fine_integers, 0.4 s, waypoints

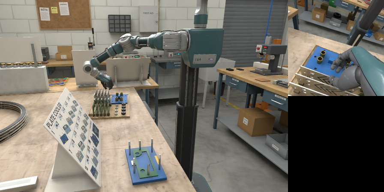R -263 -578 110, -34 7 -94, 7 100 5, 13, tips 15 33 125, 23 61 126, 6 61 126, -10 41 66, -22 39 60. Base. Camera 1245 -442 545, -94 9 -32, 9 100 0
-26332,-57774,10992,-806,-27931,-858,1295,1495,3315,12461,2324,6114,12573,587,6104,12561,-967,4058,6601,-2153,3898,5998,0,0,0

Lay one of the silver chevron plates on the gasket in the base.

-26414,-57713,7735,-830,-27892,-859,1269,1495,3298,12464,2322,6117,12572,585,6127,12555,-1008,4060,6592,-2137,3900,6001,-4,1,-1
